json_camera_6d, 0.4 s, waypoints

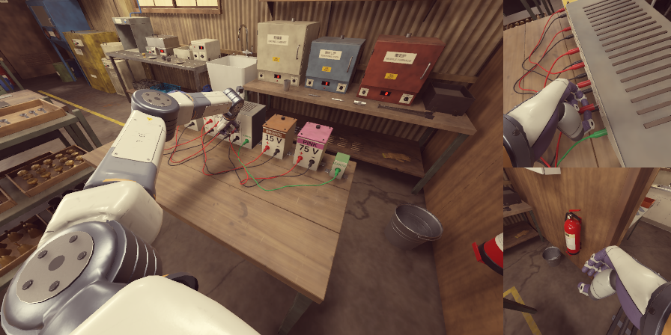R 522 114 242, 4 32 95, 100 6 -7, 22, tips 15 29 124, 21 65 126, 4 65 125, -12 66 122, -28 68 109. L -82 -165 893, 40 52 76, 86 7 -50, 1, tips 17 -34 106, 19 -55 108, 7 -45 62, -10 -43 56, -22 -42 51. Base. Head 39 41. Camera 548, 0 -75 -66
{"right": {"position": [0.522, 0.114, 0.242], "rotation": [0.082, -0.947, 0.312, 0.996, 0.064, -0.068], "gripper": 0.022, "thumb": [0.015, 0.029, 0.124], "index": [0.021, 0.065, 0.126], "middle": [0.004, 0.065, 0.125], "ring": [-0.012, 0.066, 0.122], "little": [-0.028, 0.068, 0.109]}, "left": {"position": [-0.082, -0.165, 0.893], "rotation": [0.314, -0.851, 0.421, 0.862, 0.070, -0.502], "gripper": 0.001, "thumb": [0.017, -0.034, 0.106], "index": [0.019, -0.055, 0.108], "middle": [0.007, -0.045, 0.062], "ring": [-0.010, -0.043, 0.056], "little": [-0.022, -0.042, 0.051]}, "base": [0.000, 0.000, 0.000], "head": [0.674, 0.719]}

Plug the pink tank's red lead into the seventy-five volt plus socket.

{"right": {"position": [0.522, 0.114, 0.243], "rotation": [0.082, -0.946, 0.312, 0.996, 0.063, -0.068], "gripper": 0.021, "thumb": [0.015, 0.028, 0.124], "index": [0.021, 0.065, 0.126], "middle": [0.004, 0.065, 0.125], "ring": [-0.012, 0.066, 0.122], "little": [-0.027, 0.068, 0.109]}, "left": {"position": [-0.074, -0.169, 0.901], "rotation": [0.300, -0.885, 0.356, 0.848, 0.077, -0.524], "gripper": 0.000, "thumb": [0.021, -0.060, 0.089], "index": [0.024, -0.031, 0.089], "middle": [0.007, -0.045, 0.063], "ring": [-0.010, -0.043, 0.055], "little": [-0.021, -0.041, 0.051]}, "base": [0.000, 0.000, 0.000], "head": [0.675, 0.720]}
